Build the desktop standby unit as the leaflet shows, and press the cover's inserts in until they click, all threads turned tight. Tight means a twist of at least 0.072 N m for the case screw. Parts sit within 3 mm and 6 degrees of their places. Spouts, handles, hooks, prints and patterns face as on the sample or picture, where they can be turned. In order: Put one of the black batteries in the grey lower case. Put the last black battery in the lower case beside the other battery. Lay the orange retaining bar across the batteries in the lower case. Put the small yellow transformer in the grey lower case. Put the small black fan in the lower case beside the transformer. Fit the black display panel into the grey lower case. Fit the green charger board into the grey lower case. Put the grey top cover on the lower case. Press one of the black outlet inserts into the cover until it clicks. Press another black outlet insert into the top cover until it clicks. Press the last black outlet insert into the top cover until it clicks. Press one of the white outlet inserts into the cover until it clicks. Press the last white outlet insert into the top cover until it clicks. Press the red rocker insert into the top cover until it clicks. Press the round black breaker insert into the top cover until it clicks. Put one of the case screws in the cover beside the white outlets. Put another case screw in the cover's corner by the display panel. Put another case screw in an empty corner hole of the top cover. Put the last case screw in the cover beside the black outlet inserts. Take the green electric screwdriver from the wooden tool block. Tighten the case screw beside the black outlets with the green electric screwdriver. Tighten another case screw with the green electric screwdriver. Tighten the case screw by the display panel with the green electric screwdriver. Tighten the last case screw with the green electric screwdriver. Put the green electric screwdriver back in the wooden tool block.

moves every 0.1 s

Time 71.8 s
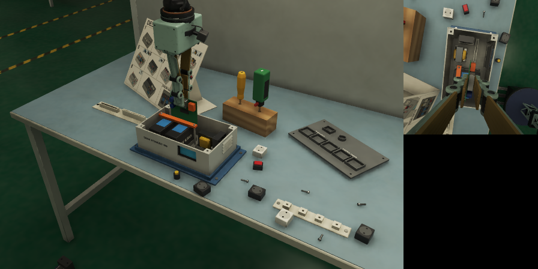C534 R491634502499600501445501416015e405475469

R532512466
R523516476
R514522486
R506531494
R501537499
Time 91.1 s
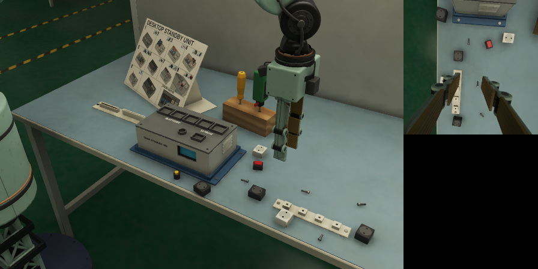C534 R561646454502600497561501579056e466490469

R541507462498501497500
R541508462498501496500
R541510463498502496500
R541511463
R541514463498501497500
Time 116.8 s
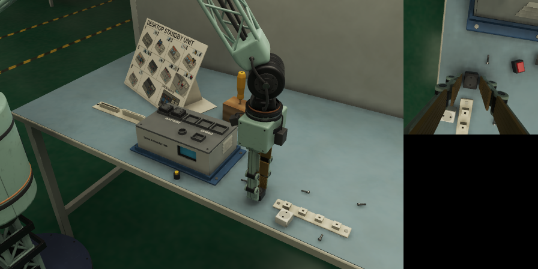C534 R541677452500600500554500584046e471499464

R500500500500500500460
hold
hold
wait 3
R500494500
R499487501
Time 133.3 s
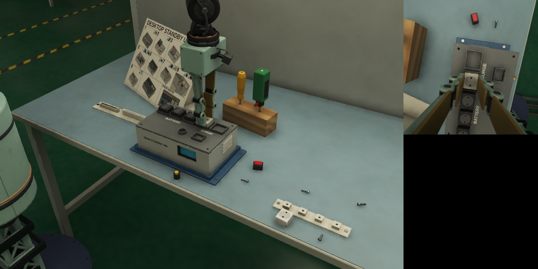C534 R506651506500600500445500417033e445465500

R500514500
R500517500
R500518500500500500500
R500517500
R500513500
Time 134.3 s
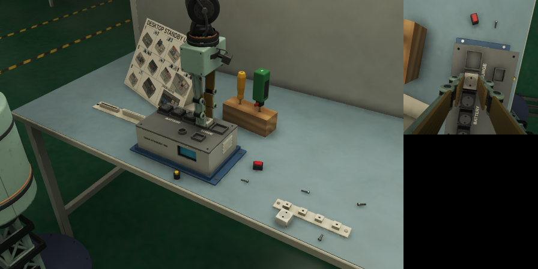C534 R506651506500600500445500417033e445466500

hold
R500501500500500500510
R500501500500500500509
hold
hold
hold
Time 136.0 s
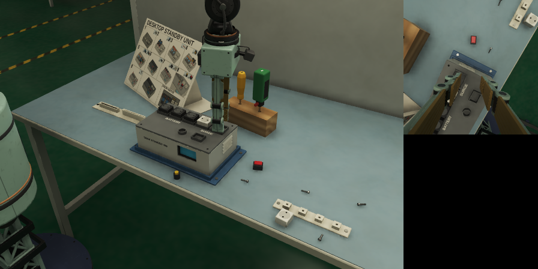C534 R518644487500600501477501403050e446466487

R525503462499482499500
R525503461499482499500
R525504461499481499500
R525505462499481499500
R525506462499482498500
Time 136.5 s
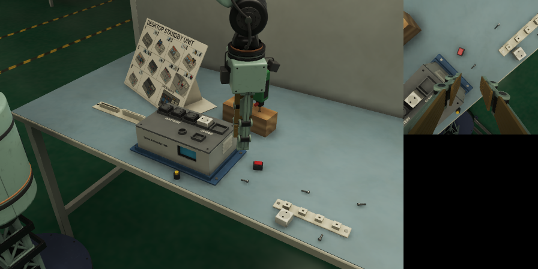C534 R532646467499600501512501401050e453474475

R524506461499482498500
R525508462499481498500
R525510462498481499500
R525513463498481499500
R523515464499482499500
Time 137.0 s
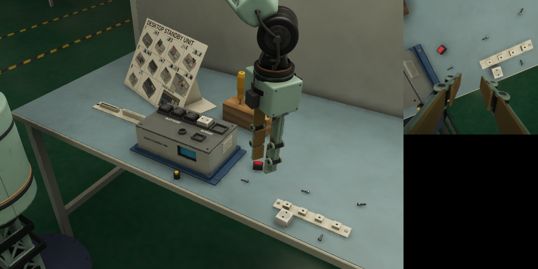C534 R545650447499600501545501411050e461485463

R523517464499482498500
R522522466499482498500
R518528471499482498500
R515533478499483498500
R510531485499485498500
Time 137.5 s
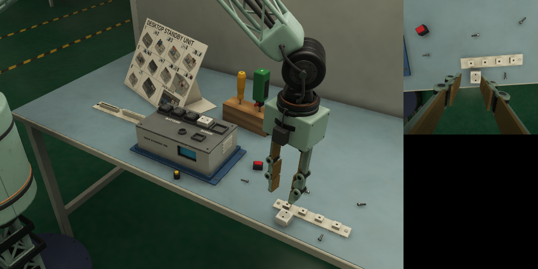C534 R555661432498600501570502428050e470502452

R505523493499490498500
R501513498498495498500
hold
hold
R500500501500500499500
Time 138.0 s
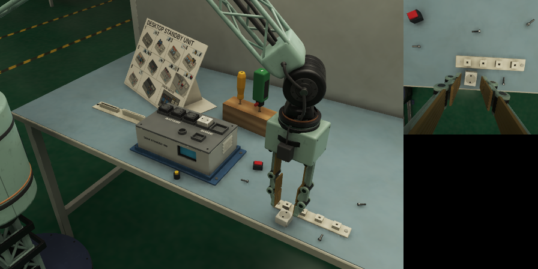C534 R557669429500600500578500438050e472506451

hold
R500500500500500500500
R500502500
R499507499500499500500
R499512499
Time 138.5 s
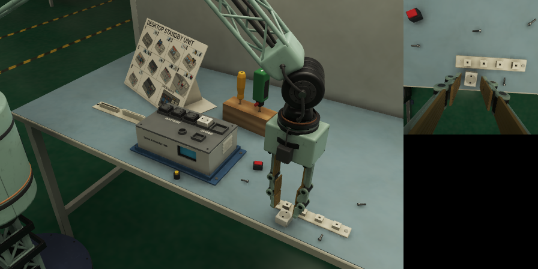C534 R556671429500600500579500439050e472506451

R499515498500499500500
R499515499
R499513499
R500508500
hold
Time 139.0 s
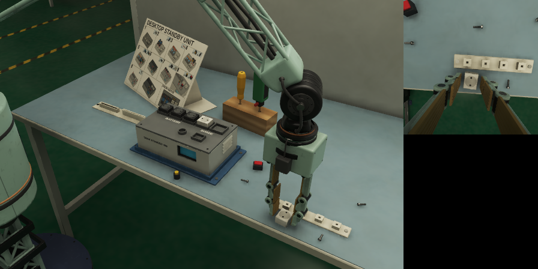C534 R556677428500600500579500439050e474511450

R500501500
R500500500500500500460
R500500500500500500460
R500500500500500500460
R500500500500500500463
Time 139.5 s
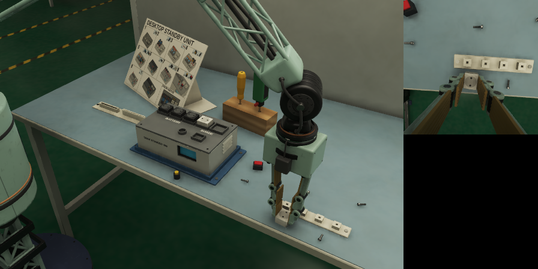C534 R556677428500600500579500439033e474511450

hold
hold
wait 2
R499494500
R499487501500502500500
R498475503500508500500
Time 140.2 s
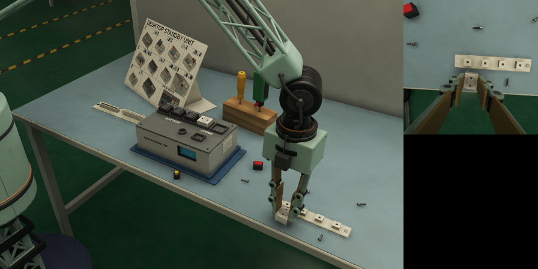C534 R556674429501600500578500437033e473509450

R497467507500514500500
R493463513500518501500
R490466518500518501500
R487471523500518501500
R485474527501518502500
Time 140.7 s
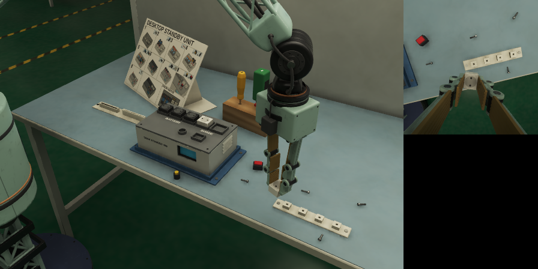C534 R551657437502600499554498416033e466494456

R484478531501518502500
R483481533501518502500
R481485534501518501500
R481487534501518501500
R481490535501519501500
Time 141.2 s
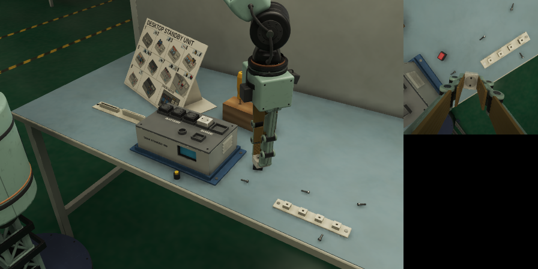C534 R542648455501600499523499403033e458481467

R480491535501518502500
R481493535501518501500
R481494536501518501500
R481495536501518501500
R480496536501518501500
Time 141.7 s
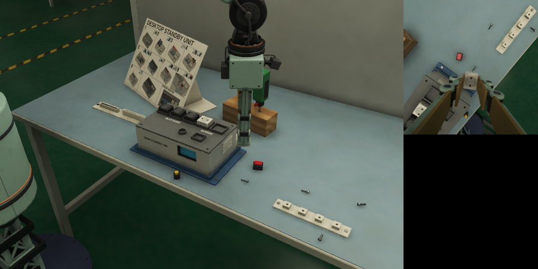C534 R531645473501600499489499401033e452473478

R480498535501518501500
R480498536501518501500
R480498536501518501500
R481499535501518501500
R482501533501516501500
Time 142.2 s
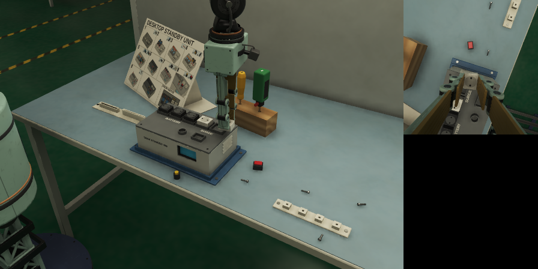C534 R521644492501600499457499410033e447467490

R484504529502514501500
R490507519502510501500
R495508510501507501500
R498506503
R499503501
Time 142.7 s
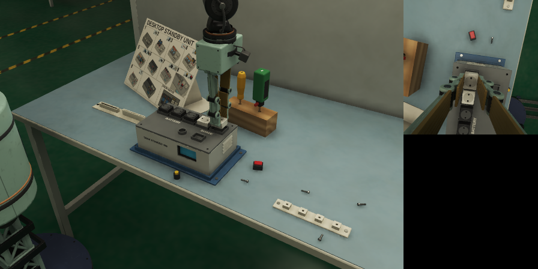C534 R517647499500600499445499417033e447467495

hold
hold
hold
R500501500
R500503499
R500504499
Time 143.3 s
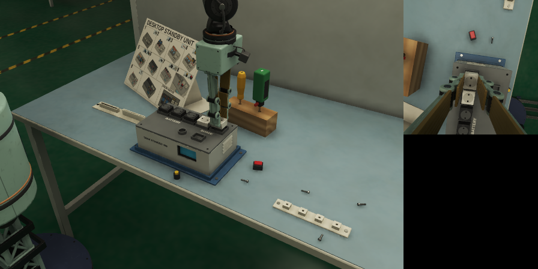C534 R517648499500600500445500416033e447467495

R500505500
R500505500
R500505500
R500504500
R500504500
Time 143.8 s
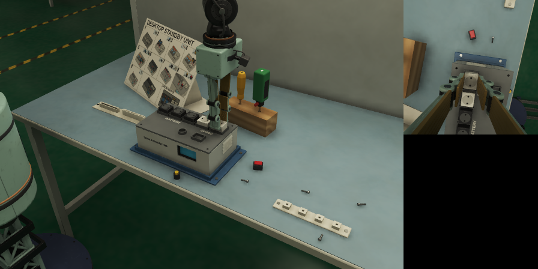C534 R516650499500600500445500416033e449469495

R500504500
R500504500
hold
hold
R500505500
R500509500
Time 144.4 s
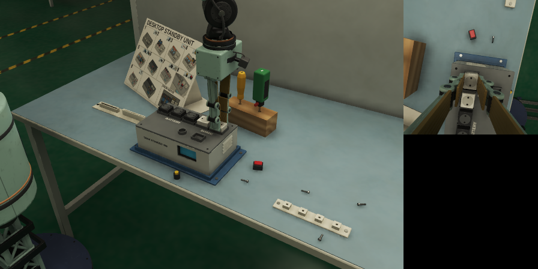C534 R516651499500600500445500416033e450469495

R500513500
R500516500
R500516500
hold
R500511500
R500506500
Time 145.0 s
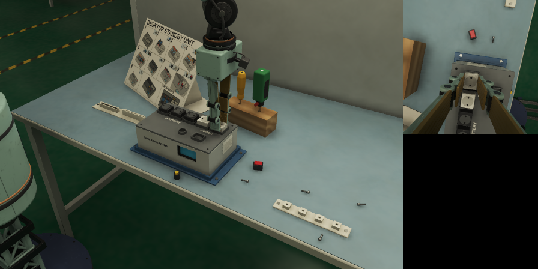C534 R517651499500600500445500416033e450470495

R500503500
R500500500
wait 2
R500500500500500500510
R500500500500500500509
hold
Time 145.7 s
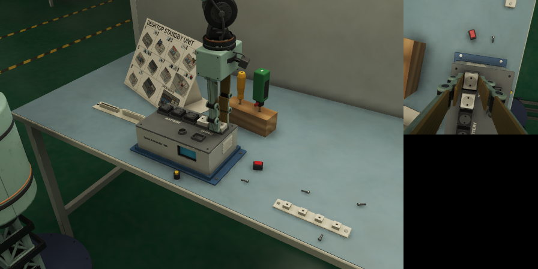C534 R517651499500600500445500416043e450470495

hold
R500497500
R500491500
R502484501500499500500
R507479502500498500500
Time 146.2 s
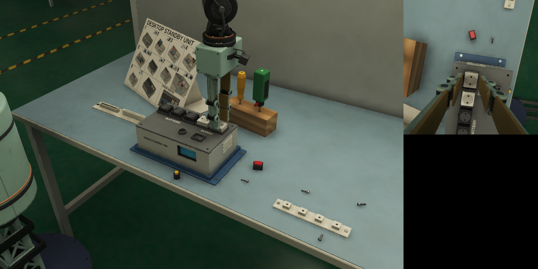C534 R517648499500600500445500416042e448468495

R517479506500496500500
R529484510500494501500
R540492514500492501496
R547499516500491500500
R550503517501491499500
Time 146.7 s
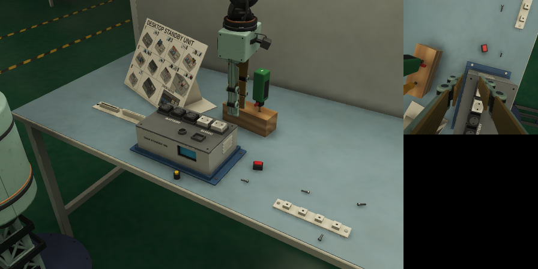C534 R533641505499600500455499410038e451472498

R551506518501492499500
R551511517500492499500
R550515517500491498500
R546522516501491498500
R541529514501491497500
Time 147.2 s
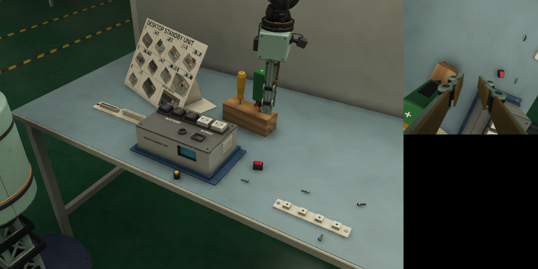C534 R556645513498600499468499405038e466491503

R532535511501492497500
R522538508501493497500
R512533504501494497500
R506525502500496497500
R502513501500498498500
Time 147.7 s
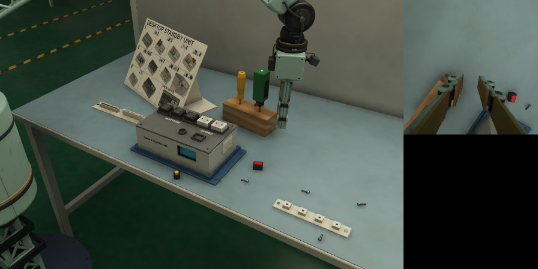C534 R569663517499600500481500402038e476507506

R500506500
hold
hold
hold
B497500500
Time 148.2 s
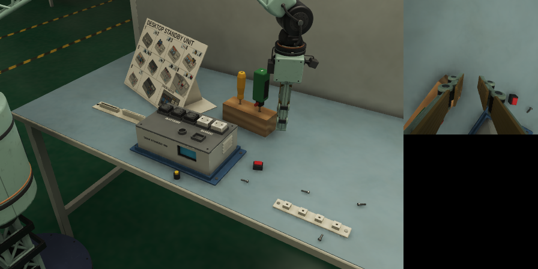C534 R569664517500600500482500402038e476508506

B486500500
B472500500
B458500500
B448500500
B444499500
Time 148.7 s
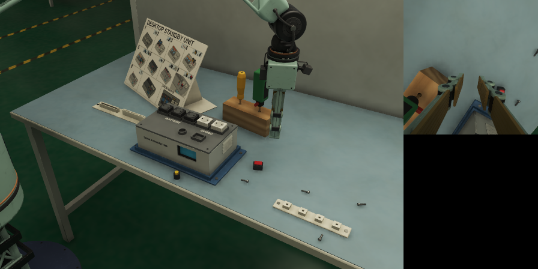C534 R560664504499600499482499402038e467508493

B444499500
B450500501
B459500501
B472500500
B486500500
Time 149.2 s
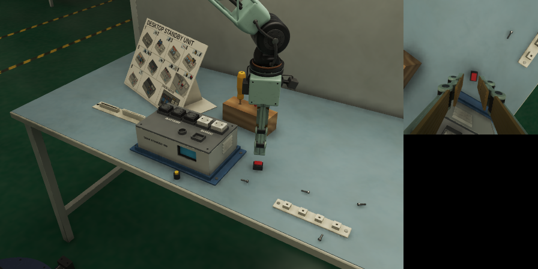C534 R547664485500600500482500402038e454507472

hold
hold
hold
hold
hold
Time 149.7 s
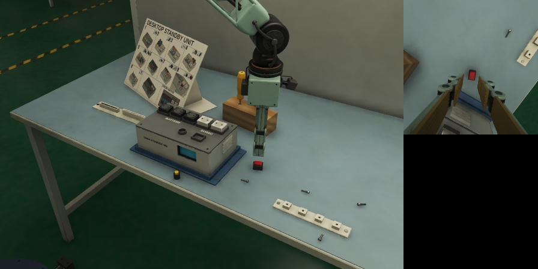C534 R546664484500600500482500402038e453508472

hold
R500504499
R500510499
R500519498
R500523498
R500522498
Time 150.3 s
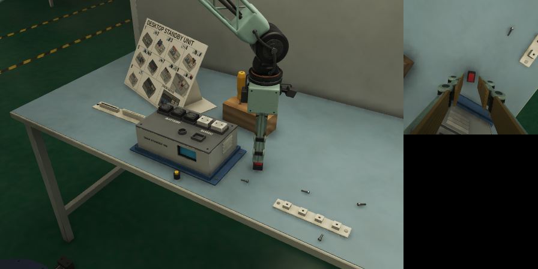C534 R546670483499600500482500402038e456512472

R500518499
R500514500
R500510500
R500505500
R500502500
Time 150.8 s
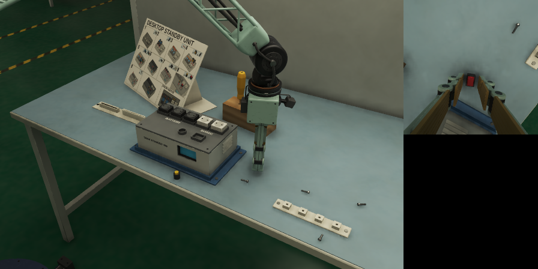C534 R546678483499600500482500402038e458516472

hold
R500500500500500499462
hold
hold
R500500500
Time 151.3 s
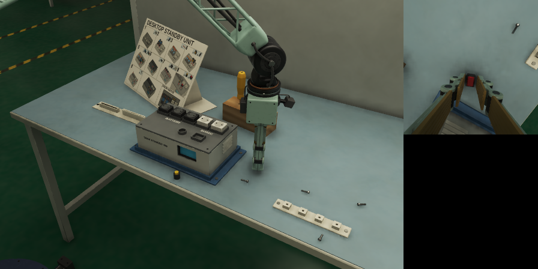C534 R546678483500600500482500402024e457516472

hold
hold
hold
hold
R500494500
R500487500
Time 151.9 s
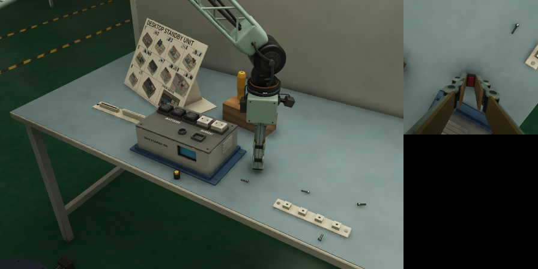C534 R546676483501600500482500402021e457515472

R499474500500503501500
R497464501500506501500
R492454501500507501500
R486451502500508501500
R478452502500509501500
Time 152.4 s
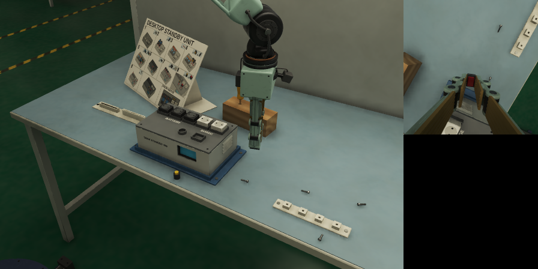C534 R542655484501600500471501404021e449500471

R471457503500509501500
R462465504500508502500
R456473505500508502500
R452482506499508503500
R449488506499509503500
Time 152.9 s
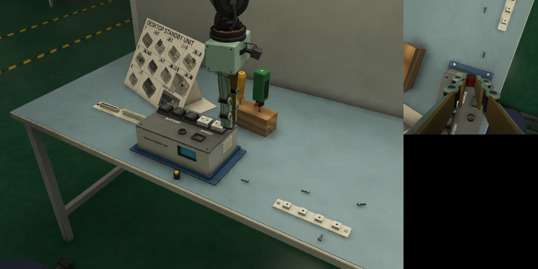C534 R520640486502600500456501410021e433478472

R450497506500508503500
R453503505500507502500
R463511504500506502500
R475517503500506503500
R487519501
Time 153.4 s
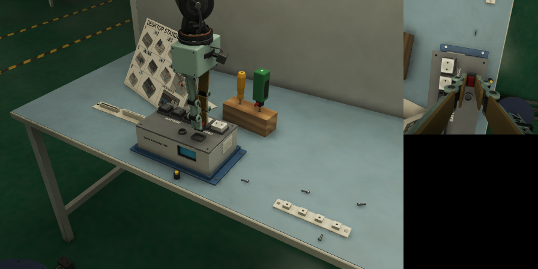C534 R501644488501600500446500416021e425469474

R495515500500502502500
R499508500
hold
hold
hold
R500501500
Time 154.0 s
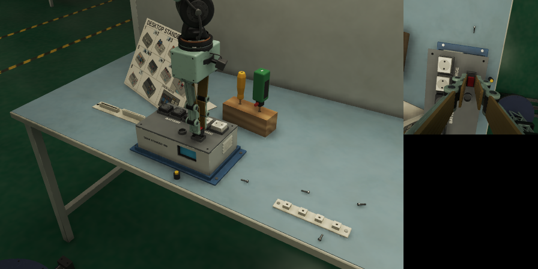C534 R501647488500600500445500417021e427471475

R499502500
R499504501
R500505501
R500505500
R500504500
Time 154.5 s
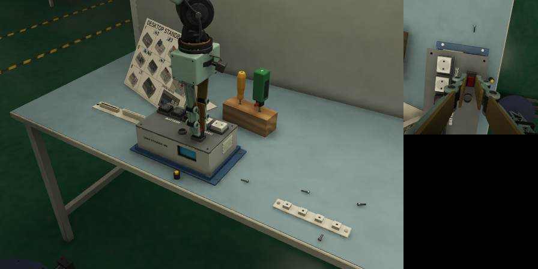C534 R500649488500600500445499417021e428472475

R500504500
R500505500
R500507500
R500508500
R500505500
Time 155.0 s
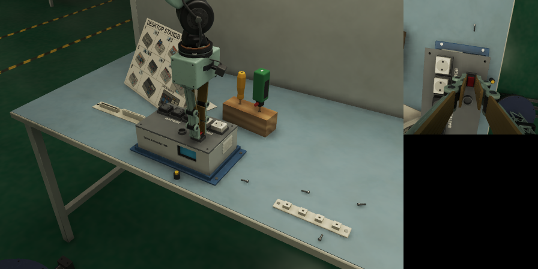C534 R500651488500600500445499417021e429474475

R500500500
hold
hold
hold
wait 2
R500503501500501500500
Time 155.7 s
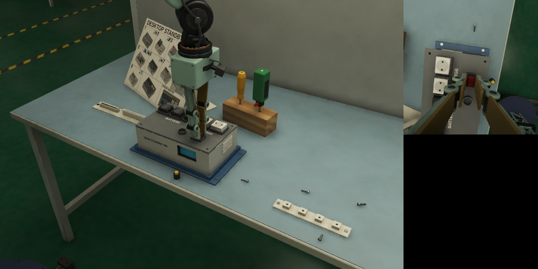C534 R500652488500600500445500417021e429474475

R500508501
R500512500
R500516500
hold
hold
R500512501
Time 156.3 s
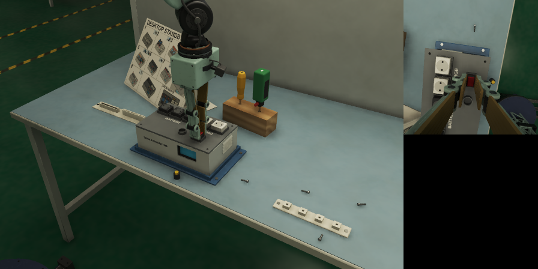C534 R500652488500600500445500417021e429474475

R500507501
R500503500
R500501500
R500500500
hold
hold
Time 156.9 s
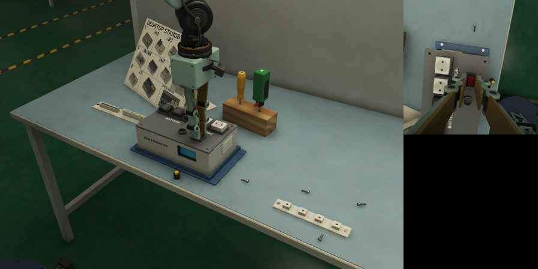C534 R500652488500600500445500417021e429474475

R500500501500500500510
R500500501500500500509
hold
hold
R500496500
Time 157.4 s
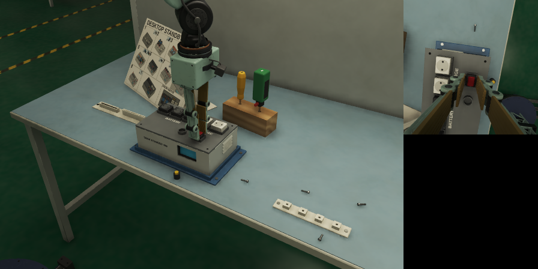C534 R500652488500600500445500417030e429474476

R500490500
R497484497
R492482492
R483485485
R472492476
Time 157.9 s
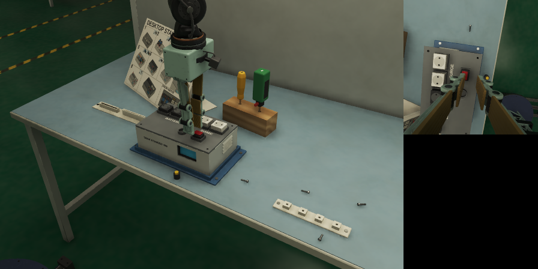C534 R495644484501600500445500417030e424468473

R469499473500500501496
R473504477
R481516484
R487531489
R493544493
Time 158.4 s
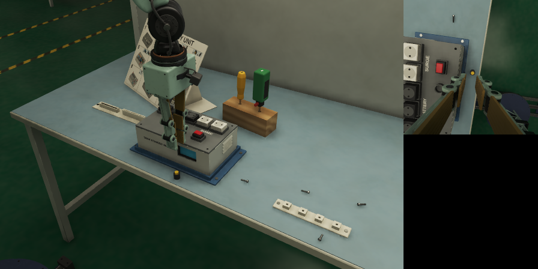C534 R484653474500600500445501417026e422466467

R496548496
R497541498
R499529499
R500515500
hold
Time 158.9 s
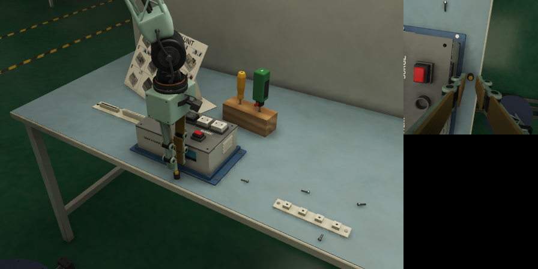C534 R484669474499600500445500417026e433478468

hold
hold
hold
R500506500
R500511500
R500516501
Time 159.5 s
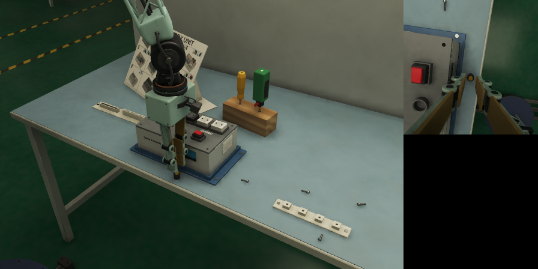C534 R484671474500600500445500417026e435479468

R500517501
R500515500
R500513500
R499506500
hold
